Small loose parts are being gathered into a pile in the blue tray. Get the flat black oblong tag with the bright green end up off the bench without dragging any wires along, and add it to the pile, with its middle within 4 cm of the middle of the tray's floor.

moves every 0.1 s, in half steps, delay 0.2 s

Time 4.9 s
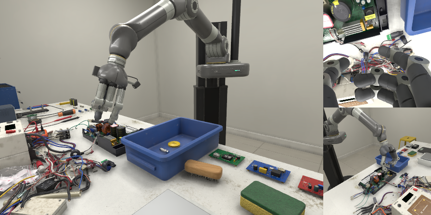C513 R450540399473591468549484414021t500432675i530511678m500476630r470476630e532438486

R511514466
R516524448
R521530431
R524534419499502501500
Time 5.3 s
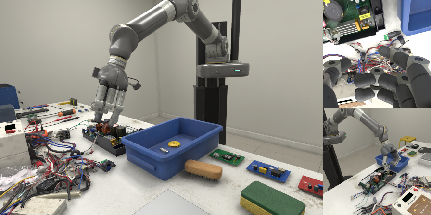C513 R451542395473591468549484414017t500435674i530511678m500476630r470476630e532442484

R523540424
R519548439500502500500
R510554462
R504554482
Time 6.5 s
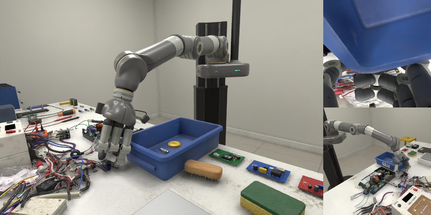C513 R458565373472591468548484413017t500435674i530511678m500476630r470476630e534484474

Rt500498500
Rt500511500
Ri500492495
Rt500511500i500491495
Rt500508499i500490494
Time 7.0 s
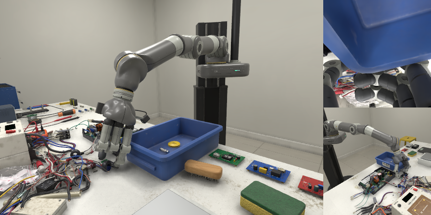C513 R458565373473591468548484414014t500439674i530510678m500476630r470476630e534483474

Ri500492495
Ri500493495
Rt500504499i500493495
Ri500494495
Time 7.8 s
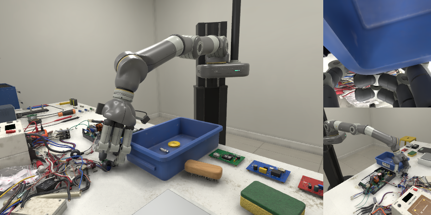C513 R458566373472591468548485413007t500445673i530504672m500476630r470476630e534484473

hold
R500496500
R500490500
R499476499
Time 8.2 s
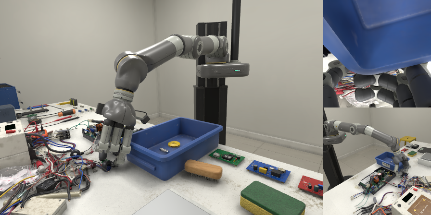C513 R458566373472591468548484413007t500446673i530504674m500476630r470476630e534483473

R499460499
R500446500
R503434500
R501438501
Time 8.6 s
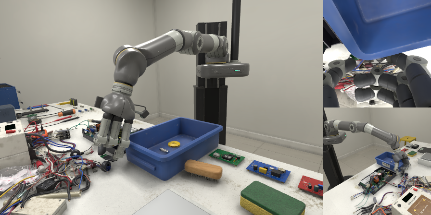C513 R458559373472591468548484414007t500446673i530504674m500476630r470476630e534479473

R500452500
R500474500
hold
hold
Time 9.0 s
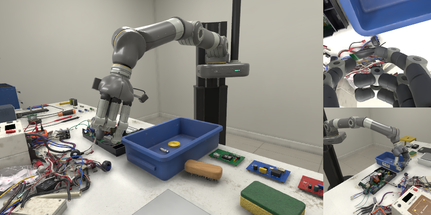C513 R458547373472591468548484414007t500446673i530504674m500476630r470476630e535469473

hold
R500488500
R504474501
R521460507
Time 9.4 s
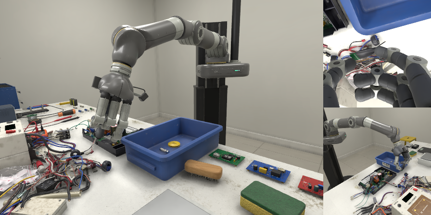C513 R458547373472591468548484413007t500446673i530504674m500476630r470476630e535468473

R542456511
R562468517e549396502
R576490523
R586500527
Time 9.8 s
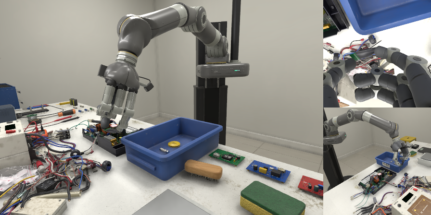C513 R464539375472591468548484414007t500446673i530504674m500476630r470476630e539454474

R596500529
R603500530503500497500
R605502531
R593508528
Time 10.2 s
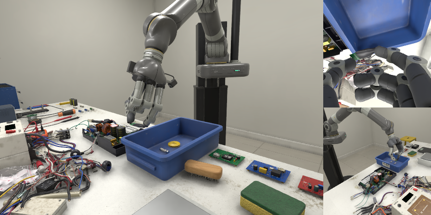C513 R485538381472590468548484414007t500446673i530504674m500476630r470476630e552434476

R581514524
R562518517
R540516511
R520510506
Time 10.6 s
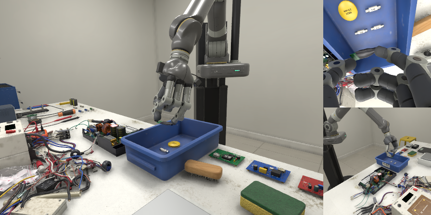C513 R504540387473591468548484414007t500446673i530504674m500476630r470476630e564422479

hold
R500500500501500499500
hold
hold
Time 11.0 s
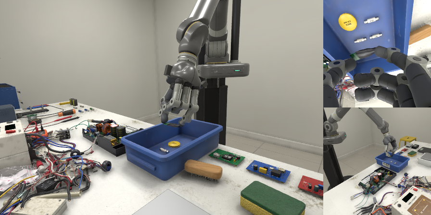C513 R508542388473591469548484413007t500446673i530504674m500476630r470476630e568421479

R503512500500496500500
R504526499500492500500
R503544500500490500500
R504558499500488500500
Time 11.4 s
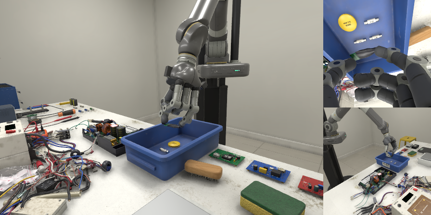C513 R509544388474591469549484414007t500446673i530504674m500476630r470476630e567421478

R501564501500492500500
R501560499
R500548500
R500536500
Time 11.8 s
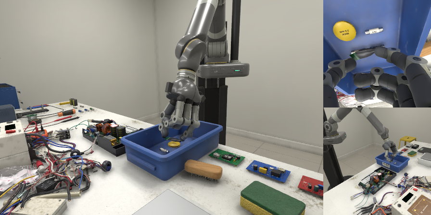C513 R509557388476591467555485418007t500446673i530504674m500476630r470476630e563427476

R501524501
R501516501
R500506500
hold
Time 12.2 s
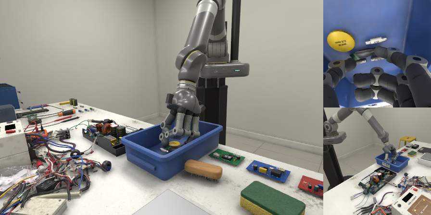C513 R509564388476591467555485418007t500446673i530504674m500476630r470476630e561432473

R500500500
hold
Rt500492500i500506504
Rt500488498i500508505
Rt500486496i500510505
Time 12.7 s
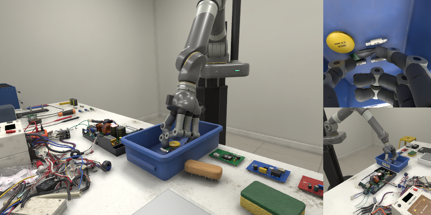C513 R509565388476591467555485418007t500446673i530504674m500476630r470476630e561433473

Rt500493498i500506503
Rt500501501
Rt500504502i500502500
Rt500504502i500500499
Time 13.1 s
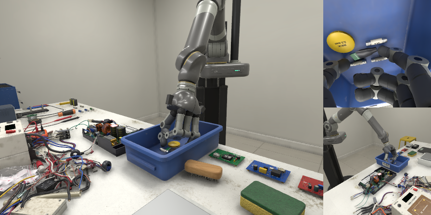C513 R509564388476591467555485418019t500434670i530510678m500476630r470476630e561433473

Ri500498499
Ri500496498
Ri500495498
Ri500495498
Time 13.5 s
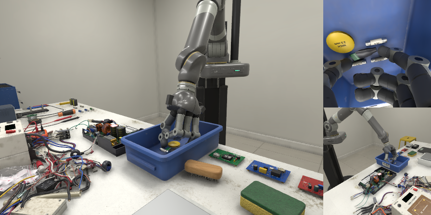C513 R509564388476591467555484418015t500438672i530509677m500476630r470476630e561433473

Ri500499500
Ri500502501
hold
R500498500i500503501
R500490500i500504502
R500478500i500502501
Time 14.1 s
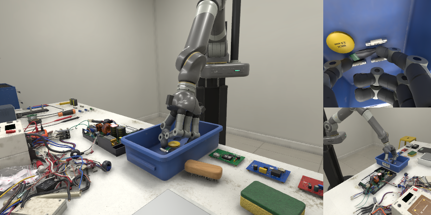C513 R509565388476591467555485418014t500438673i530506676m500476630r470476630e561433473

R500462500
R500446500
R500426500i500499499
R499412501
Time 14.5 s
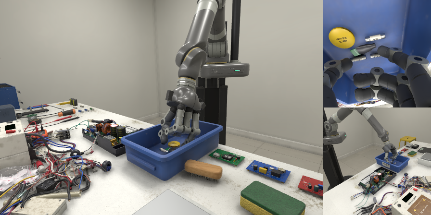C513 R509560388476591467555484418014t500438673i530509677m500476630r470476630e562430474

R499404501
R500402500e523454528
R501408499
R501420499
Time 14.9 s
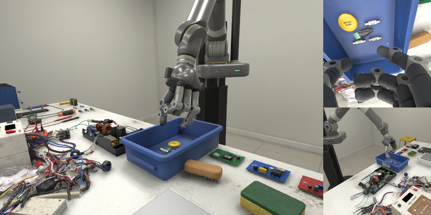C513 R509541388476591467555484418014t500438673i530508676m500476630r470476630e564419481

R497444500
R497468500
R500486500
hold
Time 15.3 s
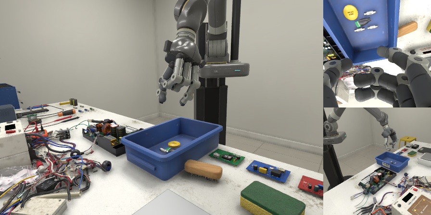C513 R509524388476591467555484418014t500438673i530508676m500476630r470476630e568412486

hold
hold
hold
hold
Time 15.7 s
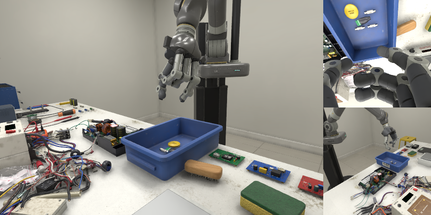C513 R509522388476591467555485418014t500438673i530508676m500476630r470476630e568411487

hold
hold
hold
hold
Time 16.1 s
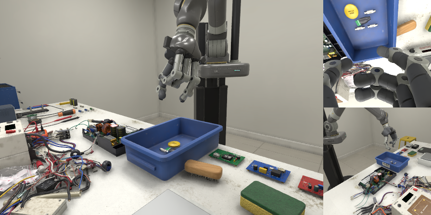C513 R509522388476591467555485418014t500438673i530508676m500476630r470476630e568411487

hold
hold
hold
hold
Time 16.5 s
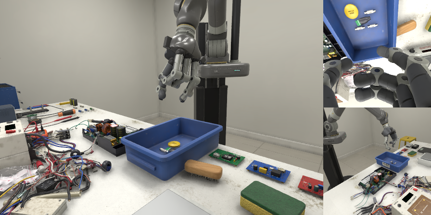C513 R509522388476591467555485418014t500438673i530508676m500476630r470476630e568411487

done
